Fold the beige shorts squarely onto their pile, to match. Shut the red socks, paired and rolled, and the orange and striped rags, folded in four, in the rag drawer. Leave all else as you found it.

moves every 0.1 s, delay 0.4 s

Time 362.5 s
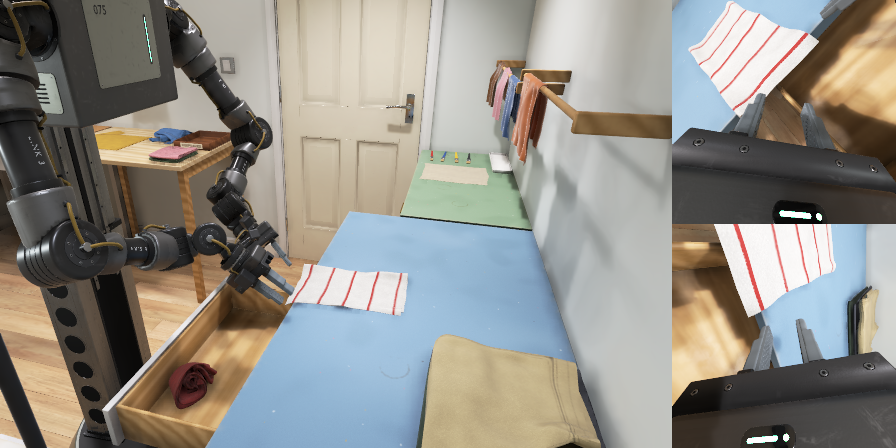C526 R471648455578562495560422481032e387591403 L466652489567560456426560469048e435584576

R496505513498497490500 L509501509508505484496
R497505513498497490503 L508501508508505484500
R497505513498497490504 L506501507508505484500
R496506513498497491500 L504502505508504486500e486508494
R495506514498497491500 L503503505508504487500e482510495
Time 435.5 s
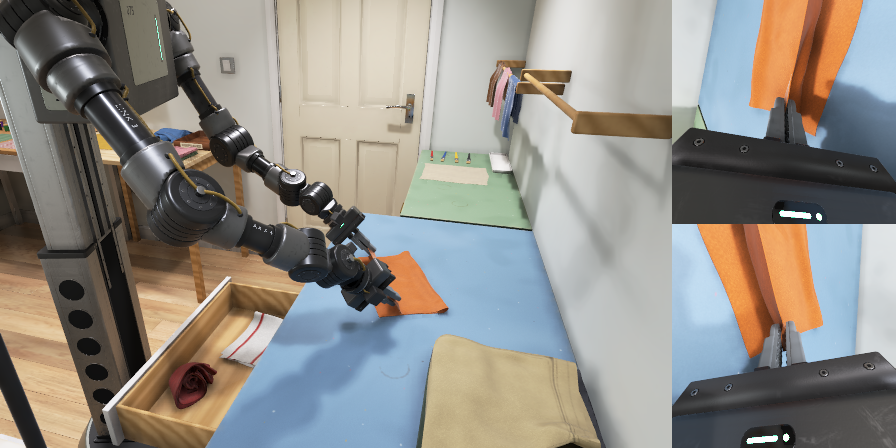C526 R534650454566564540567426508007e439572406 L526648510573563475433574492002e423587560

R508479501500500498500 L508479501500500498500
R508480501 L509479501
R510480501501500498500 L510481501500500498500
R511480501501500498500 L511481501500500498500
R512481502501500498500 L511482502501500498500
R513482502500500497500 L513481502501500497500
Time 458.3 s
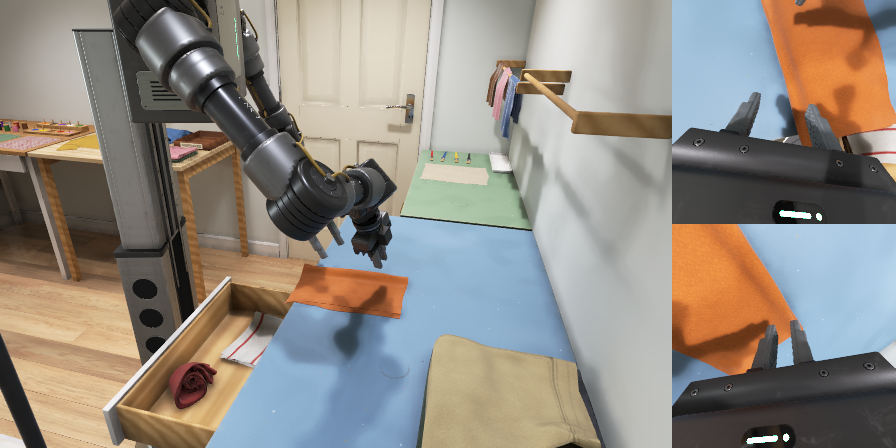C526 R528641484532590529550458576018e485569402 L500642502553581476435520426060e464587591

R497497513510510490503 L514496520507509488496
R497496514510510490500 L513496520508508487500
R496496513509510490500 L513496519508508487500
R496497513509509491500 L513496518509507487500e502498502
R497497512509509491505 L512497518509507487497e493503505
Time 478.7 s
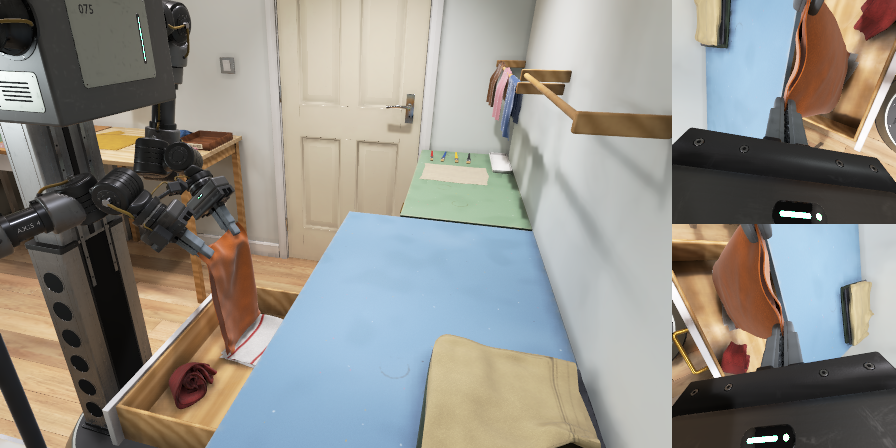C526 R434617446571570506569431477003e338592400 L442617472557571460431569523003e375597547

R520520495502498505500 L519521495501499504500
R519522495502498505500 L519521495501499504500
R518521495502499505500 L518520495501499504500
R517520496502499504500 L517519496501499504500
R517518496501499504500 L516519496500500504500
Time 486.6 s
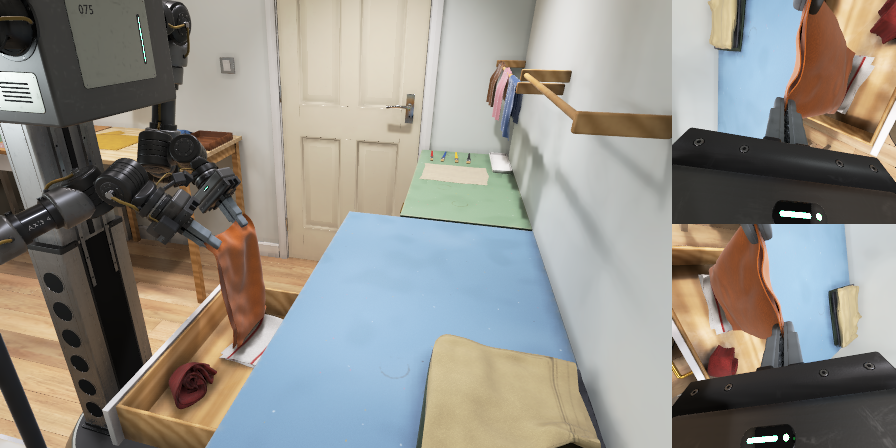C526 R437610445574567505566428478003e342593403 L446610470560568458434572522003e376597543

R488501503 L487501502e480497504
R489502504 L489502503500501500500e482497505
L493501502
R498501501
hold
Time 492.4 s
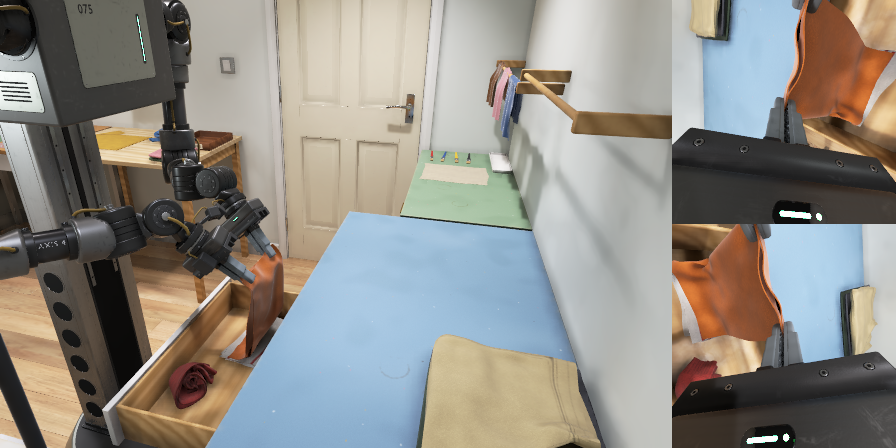C526 R456628439571570508570431480003e359584384 L463629465559572462430568520003e389598545

R506515499501500505500 L507515499501500504500
R504515500501500505500 L504515500501500504500
R501515501501500504500 L501515500501500504500
R499515500501500504500 L499514501501500504500
R499514500501500504500 L498514501501500504500
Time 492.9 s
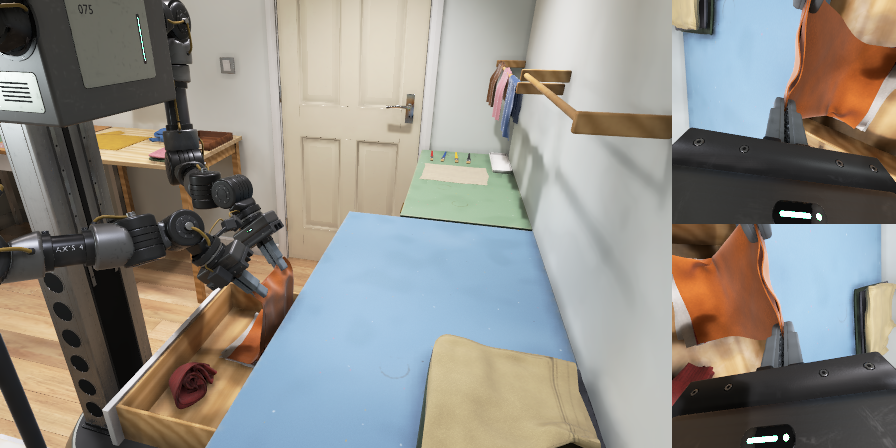C526 R462636438566574510574437479003e365584384 L469636464554576464425563522003e392597542

R499515501501500504500 L499515501501500504500
R499515502501500504500 L499515501501500504500
R498514501501500504500 L499514501501500504500
R499509500501500503500 L498509501
hold
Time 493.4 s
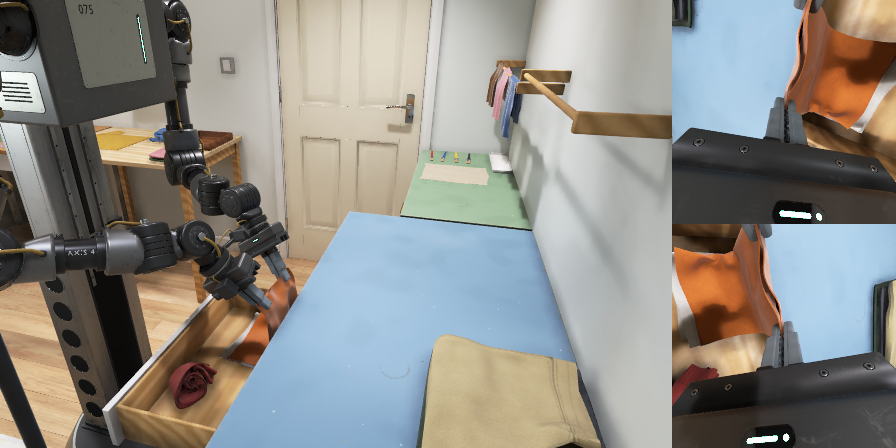C526 R462644438560579511579443477003e368585387 L470643464548580465421557523003e393597540

hold
L500499500
hold
L500500500
R500506501500500501500 L501506500500501502500
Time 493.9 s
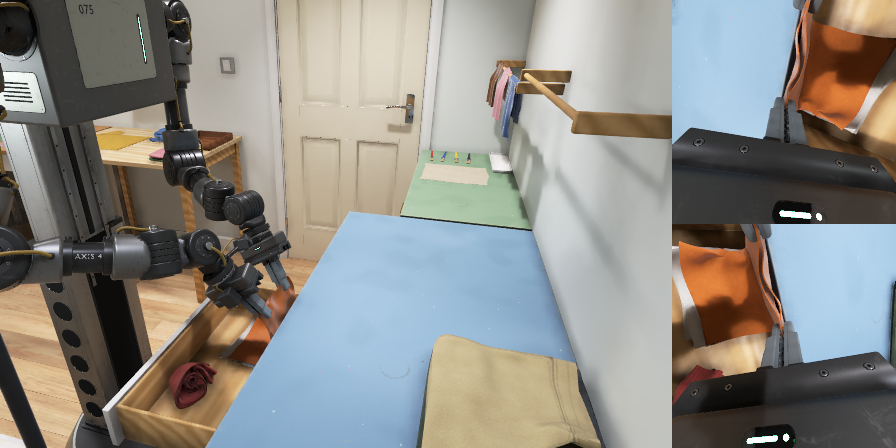C526 R462649438556582512582447477003e369586389 L469649464544583466418553523003e393597539

R499513501501501502500 L501513501501501503500
R499518502501501503500 L500517502501502503500
R498518502501502504500 L500517502501502503500e506499501
R498517503501502504500 L499517502501502503500e510500504
R498517503501502503500 L500516503501501503500e510500503
R496517503501502502500 L498516503501501503500
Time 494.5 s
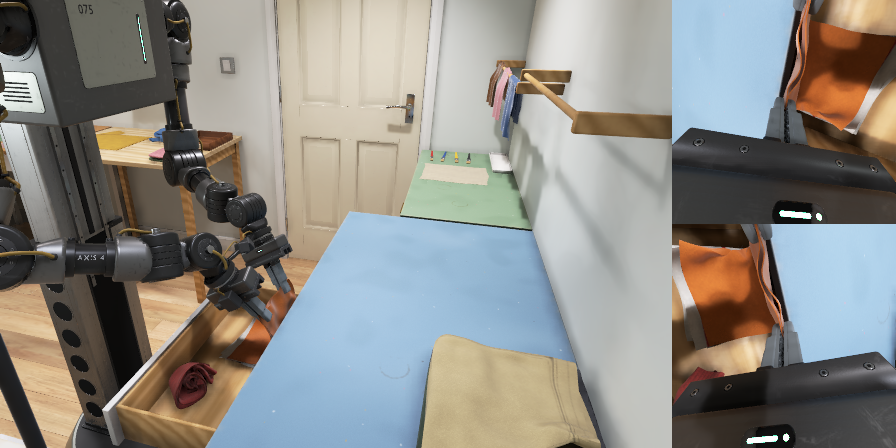C526 R462653438555583513583449475003e370586391 L470653464542584466417551525003e394597538

R494516504 L496516503500502502500
R490516505500501501500 L492516504500502501500
R488516506500502501500 L490515506500502501500
R487515506500502501500 L489513506
R488513506500502501500 L489512506500502501500
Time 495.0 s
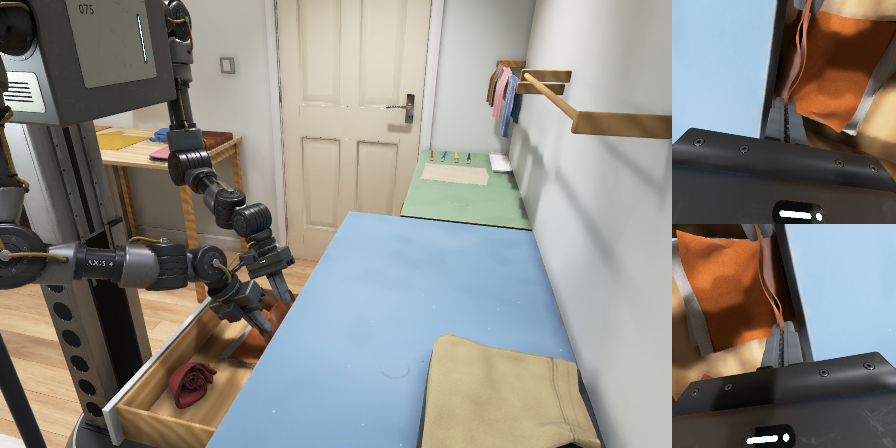C526 R461661440551585512584453472003e371588394 L469660465537587466416547528003e397596539

R489510505 L490510504
R490509504 L491508504
R491508504 L491507504
R491507504 L491506504
R492505504 L492505504
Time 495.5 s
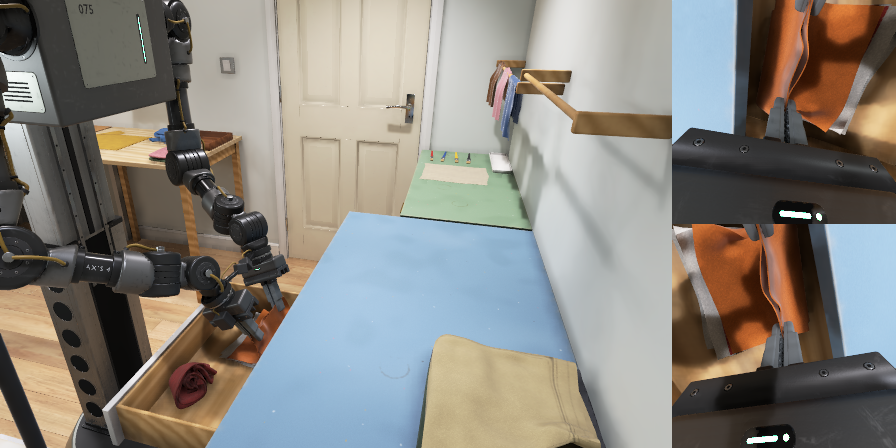C526 R455669443550586511584455470003e368590398 L464668468535587465416545530003e394597541

R492505503 L492504503
R493504503 L492503503
R493503502 L493502502
L496501502
R498500501
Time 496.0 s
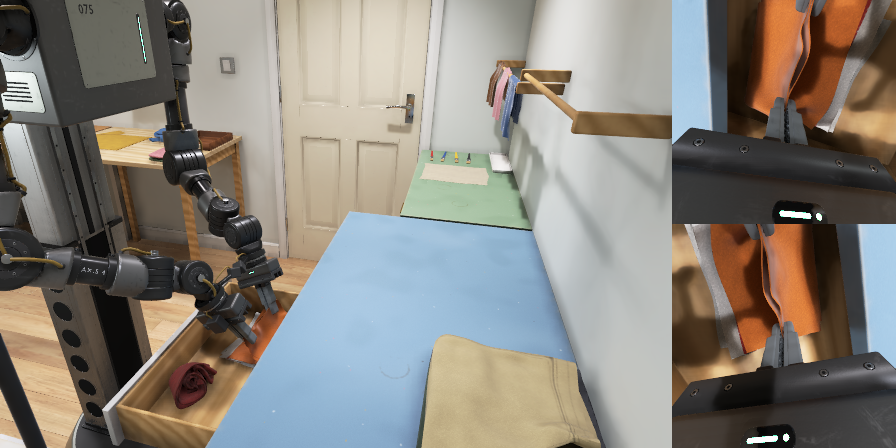C526 R451672444550586511584455470003e366591399 L460671470535587465416545530003e392597543

L500500500
hold
R500500500
R498500500500500501511 L498500500501500500511
R495501501501500501500 L494500501501500501500
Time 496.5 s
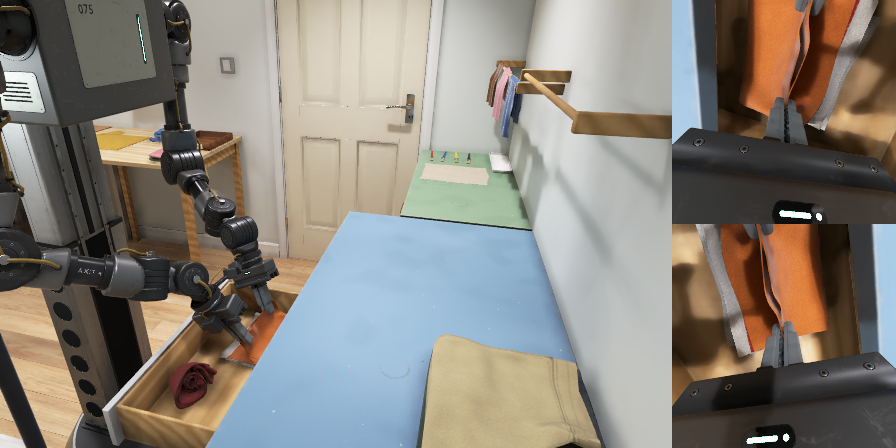C526 R449673445550586511584455470003e364591399 L458671471535587465416545530003e390598544

R492501502501500502518 L492500502501500502520
R492501502501500503500 L492500503501500503500
R494499502501500504506 L494500502501500504508
R496499501501500504500 L495499502501500504500
R496499501501500503500 L495498501501500504500
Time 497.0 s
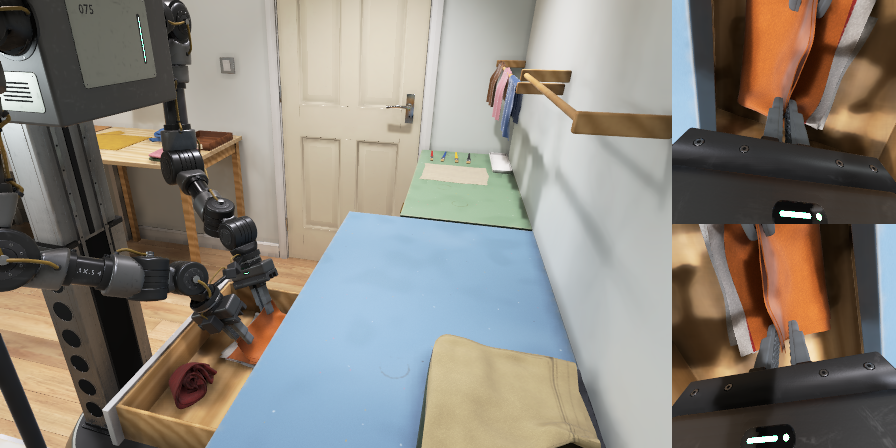C526 R447673445549586512584456469020e363591399 L457671471534588466416544531013e390598544

R495499501501500503500 L495498502501499503500
R494498502501499503503 L494498502501499503503
R494497502502499504500 L493498502501499503500
R493497502502499504500 L493497502502499504500
R494496501501499503500 L493496502
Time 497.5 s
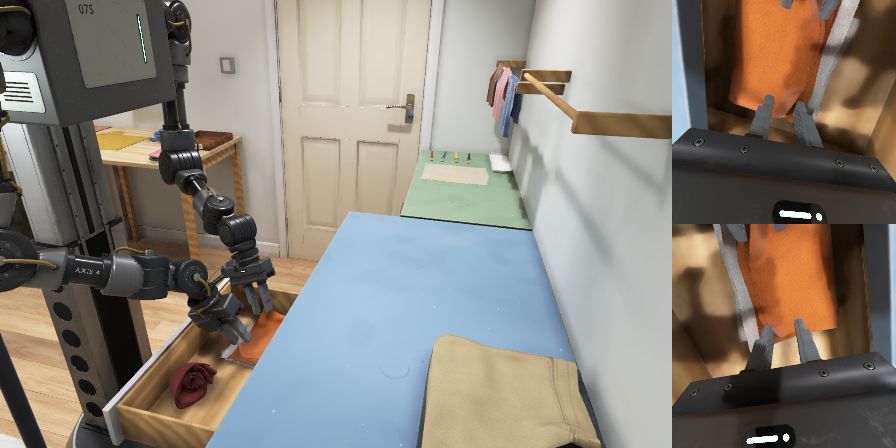C526 R444673446544589513587462469028e363591398 L454671472528590468413538531028e388598544

R494494501501499502500 L493494502501500502500
R494492502 L493493502
R493490503500500500503 L494490502500500500503
R494487503 L494488502
R495485502 L495486502
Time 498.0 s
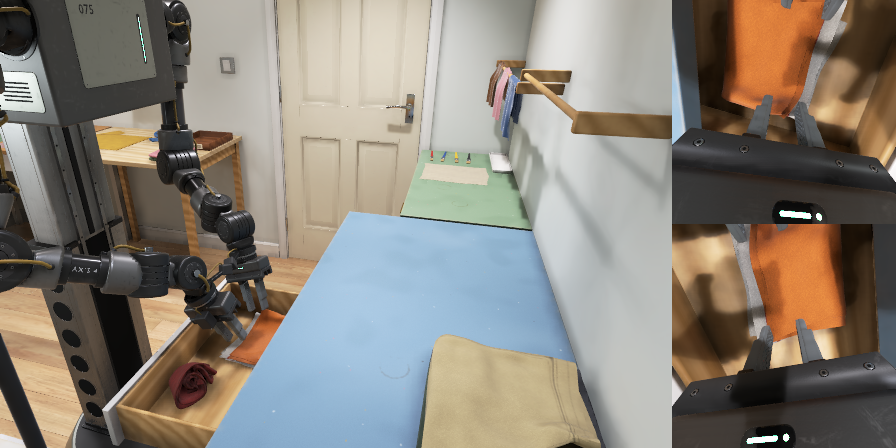C526 R441671447539591516589467470031e362591397 L450669473524592470411533531031e386598545

R497483501500500499500 L496484501e494500504
R498482500499500498500 L498483501499500498500e495500505
R499480500499500497500 L499481499499499496500
R501477500498499495500 L501479500498499495500
R502475500498499495500 L503476499498499495500
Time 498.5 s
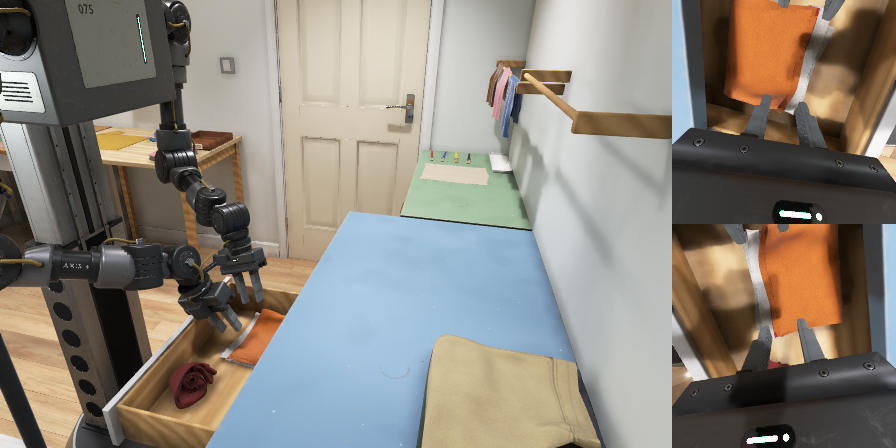C526 R439664448539591516589466469034e359590395 L447663474524592470411533531034e384598547

R503473499498499494500 L503475500498499494503
R505470499498499494500 L504472499498499494500
R504475499 L503477499499500495500
R503485500499500498500 L502486499
R501496500500500499500
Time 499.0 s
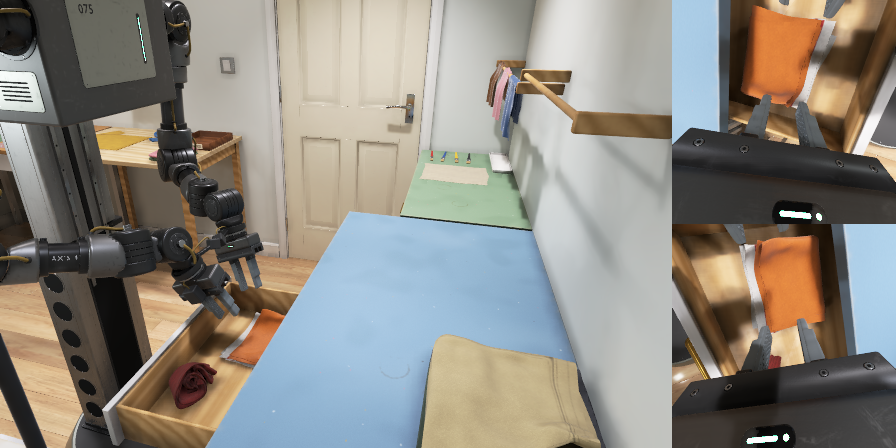C526 R439654448545588514587460471034e357589392 L448653473531590468413540529034e384598551

hold
hold
hold
hold
R491500500496501499500 L502497504
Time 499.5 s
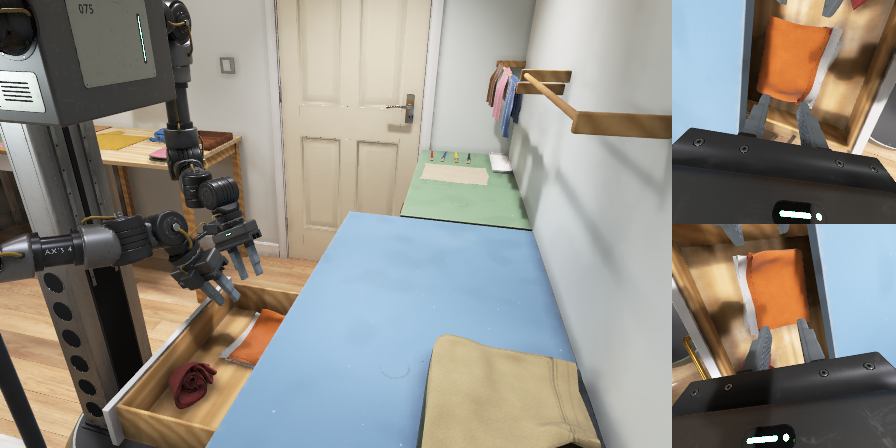C526 R440646447550586513585455473034e356588389 L449646473536587467415545528037e388599556

R482499499493503497500 L503495508499499499500
R475499499491504497497 L504493511499499498500
R476499499491504497500 L504493511
R478500498491504498500 L506492512500500498500
R480500497492503498500 L507492512500500498500e500500509
R480500498491503497500e510513528 L507492514500499498500
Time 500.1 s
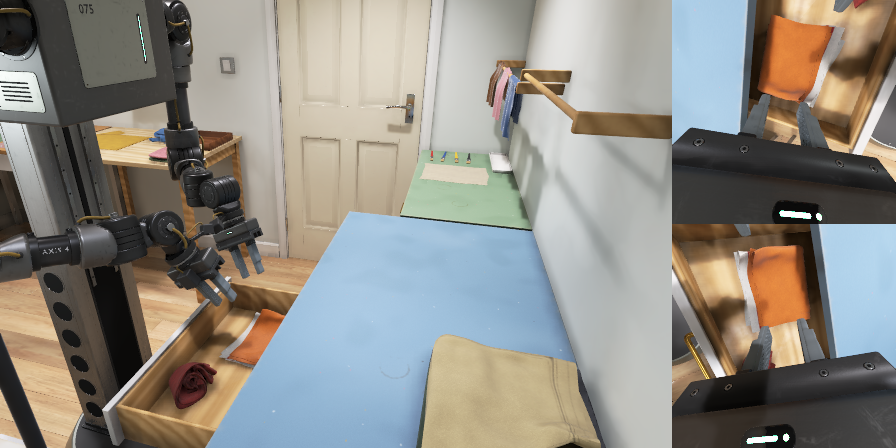C526 R437646447551586508584453473034e355587388 L449645474536587467415546527037e388599557

R478500500491504497500e484523547 L507490515499499497500
R473502502490504497497e448526561 L508488518499499497500
R468505501492504496500e431516550 L509486522500499496500
R463510501494502494500e432504532 L511484525500499496500
R462516502496501493500e438496518 L512483526499499496500
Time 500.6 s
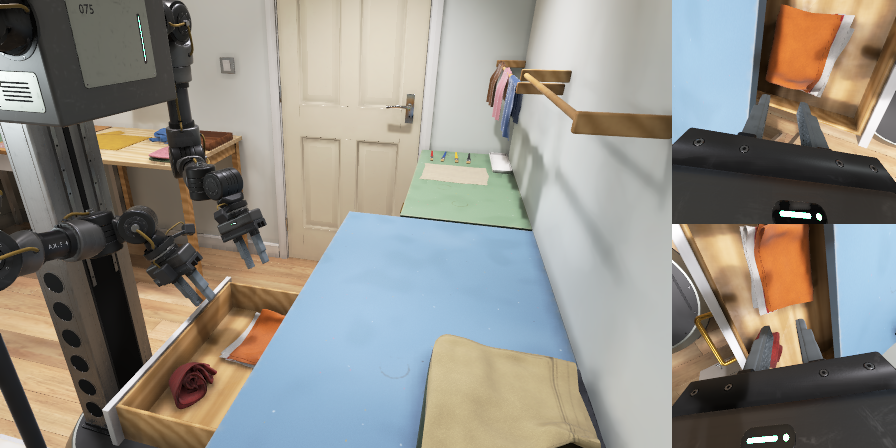C526 R425645447555583493580445476031e358591396 L452640481540585467417549526037e388598563

R463523503497500493500e443492515 L513482526499499496503
R468526504498500493500e459492511 L513482527499499495500
R473527505499500493500 L513482528499499495500
R482527503499500494497 L513483527499499496500
R488526502499500496500 L512484524500499496500
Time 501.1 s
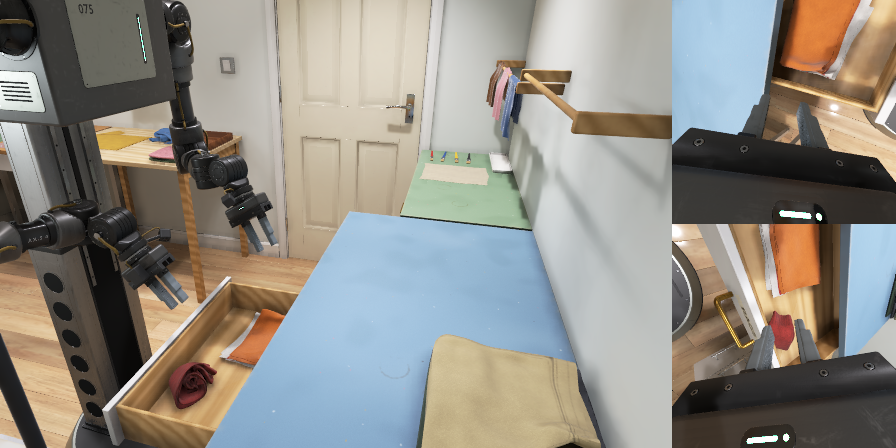C526 R410649447560578483575437479028e332594410 L457634492545583466419554524037e388598571

R492527501499500497500 L511486522500499496500
R493528500499500497500 L510486521499499496500
R495529500499500497500 L509488519499499497500
R497527500500500497500 L507490515
R499518501 L505494509500500499500
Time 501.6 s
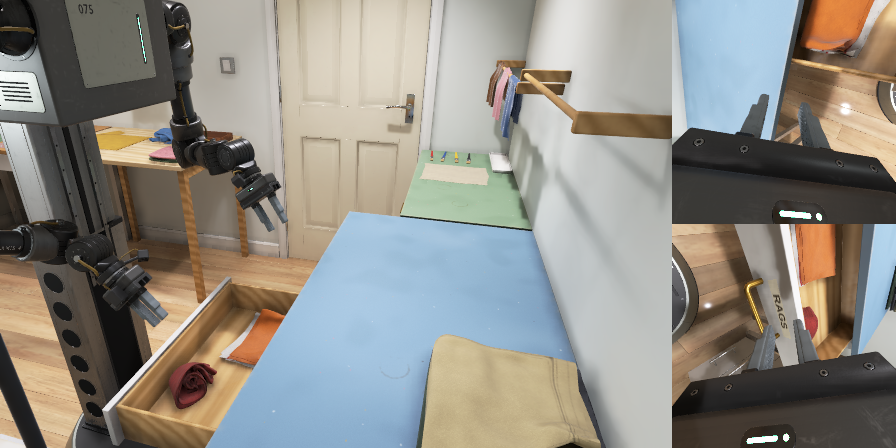C526 R398662449568571481568429481025e321592414 L463625505552579466423560523040e386596581

L503497503500500499500
R500501500
L499500499
hold
hold
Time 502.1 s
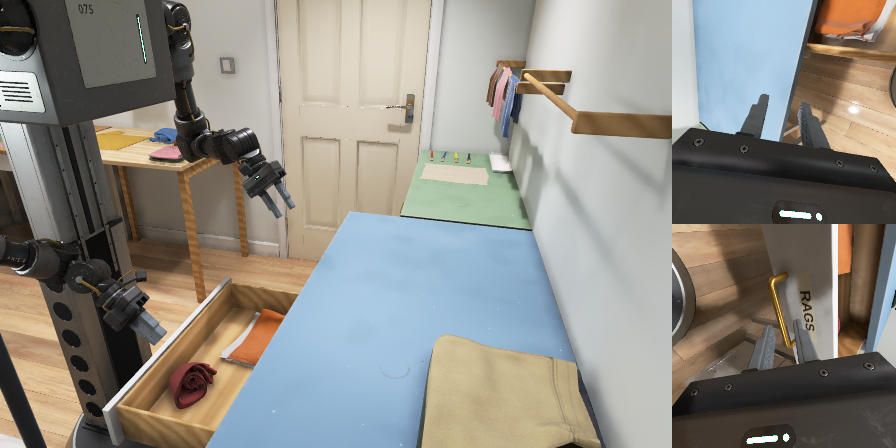C526 R396675449571567480564426481025e322593419 L467619513556576466426564521040e387593590

R505504499499500500500
R510509497
R515512496
R515513495
R514513496
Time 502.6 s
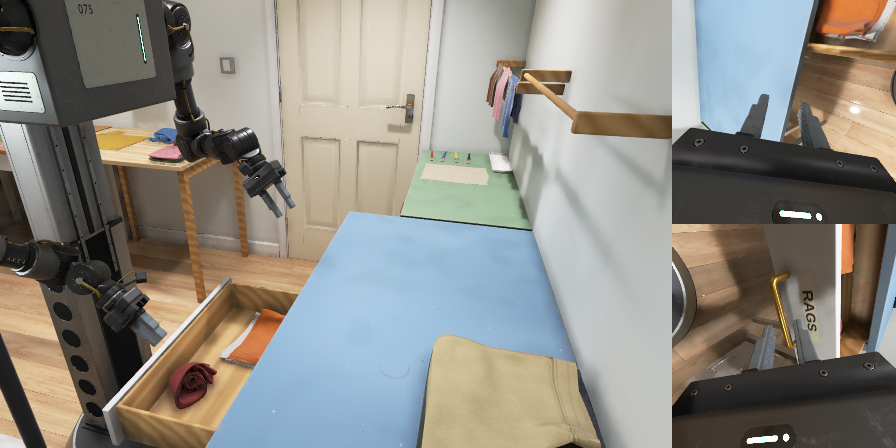C526 R396675449571567480565426481025e323593419 L467619513556576466426564521040e387593590

R512511497
R508506498
hold
hold
R499500500500500500486
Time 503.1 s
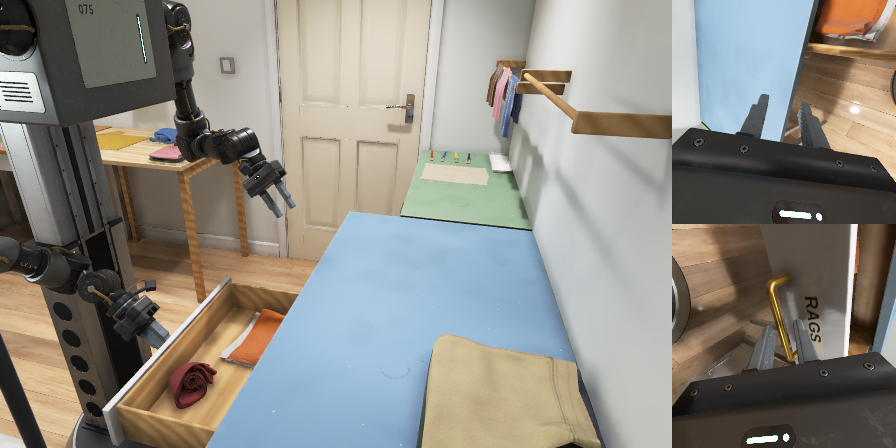C526 R403681447571567479564426482025e329595422 L467619513556576466426564521040e387593590

hold
R500500500
hold
hold
R502498500500500499495
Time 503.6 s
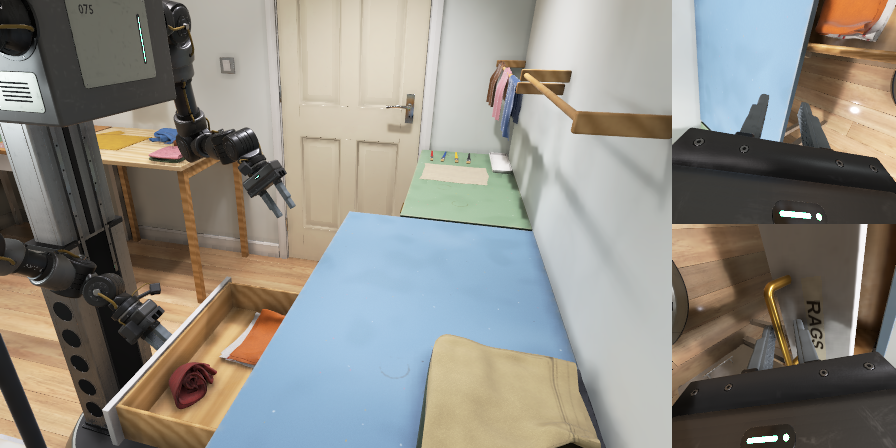C526 R404682447571567479564426482017e329596422 L467619513556576466426564521040e387593590

hold
hold
R502498499
R502498499500500499497
hold
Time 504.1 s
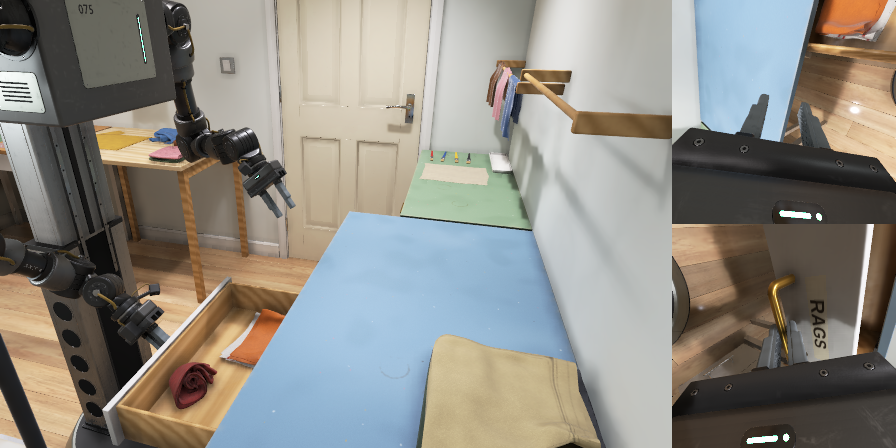C526 R404683447571567480565426483010e329596422 L467619513556576466426564521040e387593590

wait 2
R504498499
R505498499
R508498498
R511498497
R515498496
R517498495e512502495
R519498495
R521498494
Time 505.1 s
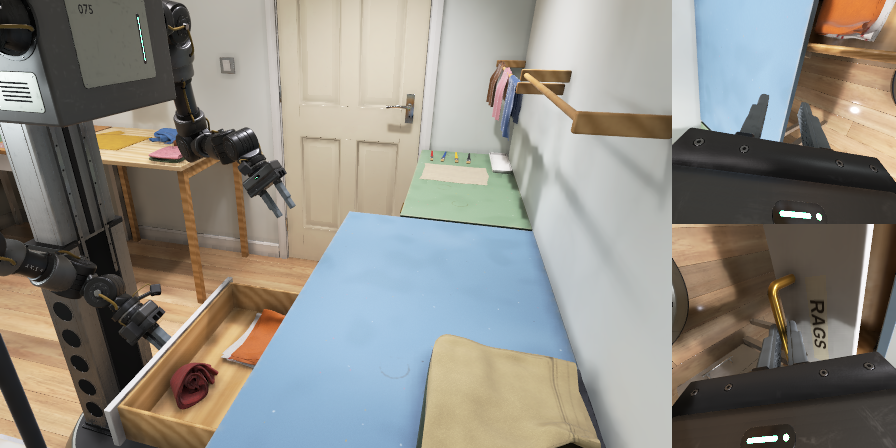C526 R405683446571567480565426483010e330596422 L467619513556576466426564521040e387593590

R523498493
R525498493
R527498492
R528498492
R528498491
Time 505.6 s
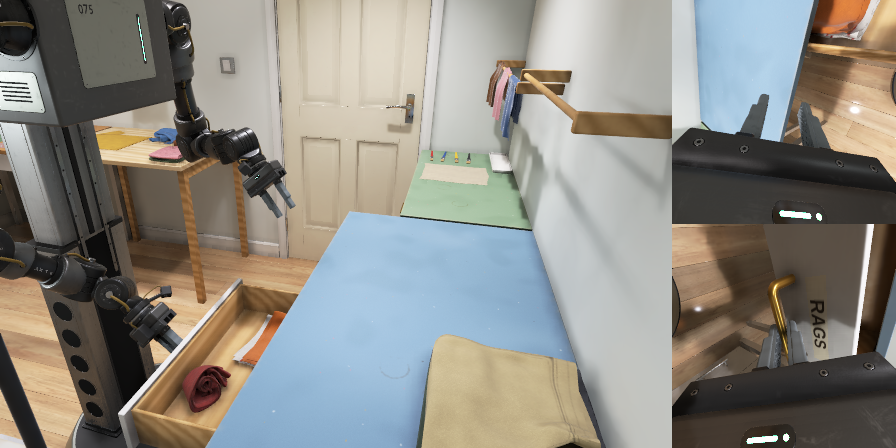C526 R413683444571567480565426483010e335596420 L467619513556576466426564521040e387593590

R529498491
R530498491
R531498491
R531498490
R531498490
